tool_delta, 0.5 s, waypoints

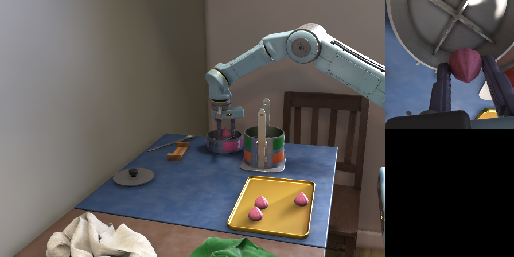R 79 489 1409, -1 100 0, 100 1 9, 35. Camera 566, -1 32 95, 100 4 0

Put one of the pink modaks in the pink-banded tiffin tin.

R501500548499499500499
